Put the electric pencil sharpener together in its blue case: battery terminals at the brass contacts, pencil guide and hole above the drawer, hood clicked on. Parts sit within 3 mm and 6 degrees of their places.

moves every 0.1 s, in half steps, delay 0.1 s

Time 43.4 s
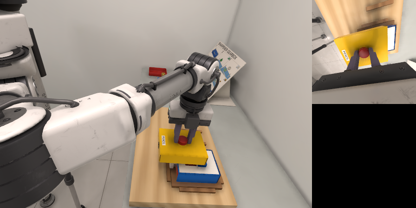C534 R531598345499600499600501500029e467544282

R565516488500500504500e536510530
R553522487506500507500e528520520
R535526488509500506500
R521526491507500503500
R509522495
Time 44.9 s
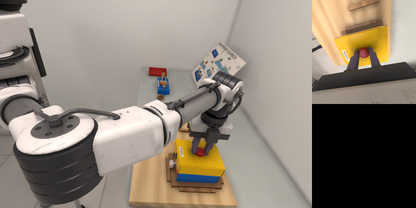C534 R545608344498600498600502500029e476550288

R503504499
R503504499500500500500
hold
hold
R502508501
R502514501
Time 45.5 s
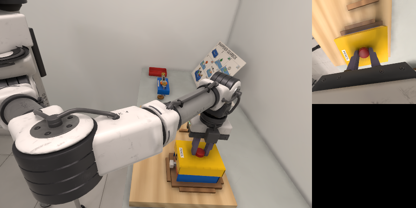C534 R545608344499600497600501500029e476550288

R501516503
R502522501e500502500
R502524501
R502526501
R504526502
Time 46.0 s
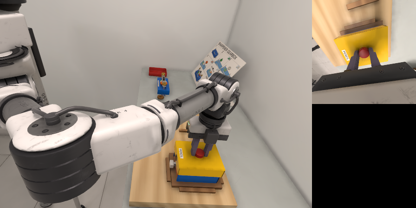C534 R545609343500600497600500500029e475550288

hold
R503518503
R503512503
R503504503
R504498502
R503496503
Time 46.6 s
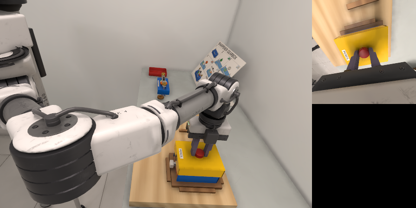C534 R545609343499600497600501500029e475550288

R503496503500500500500
R501496503
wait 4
R501500503
R502502501501500498513
hold
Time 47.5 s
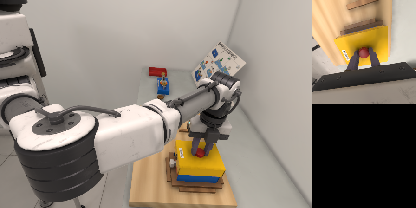C534 R545608344498600496600502500029e476550289

R502502501
hold
hold
hold
hold
hold
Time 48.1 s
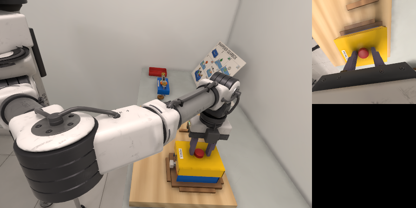C534 R546609344499600497600501500042e476550288

R498502499
hold
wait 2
R501492498500500500503
R501480498500500500511
R500464500
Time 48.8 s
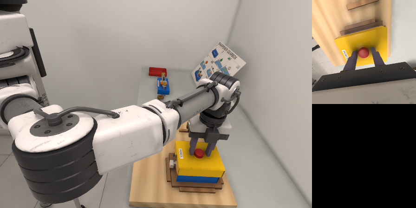C534 R545608344499600497600501500042e475550288

R497450501500500500534e494472504
R487432499e488458504
R477418499500500500540
R463418500500500500527
R459430501499500502522
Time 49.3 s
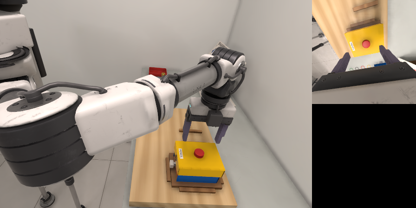C534 R542591344500600497600500500095e473542288

R466450499e477470493
R478466500
R489484500
hold
R500500500
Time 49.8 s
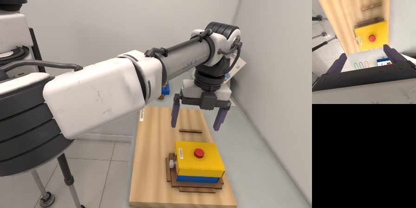C534 R535581343499600496600501500110e468536287

hold
hold
hold
hold
hold
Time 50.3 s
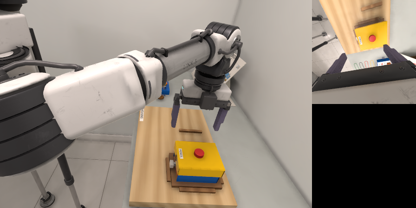C534 R535581343499600496600501500110e468536287

hold
hold
hold
hold
hold
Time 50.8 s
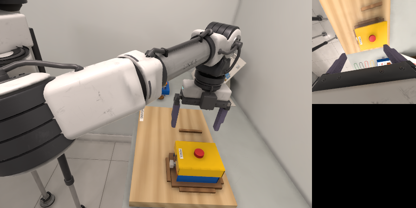C534 R535581343499600496600501500110e468536287

done
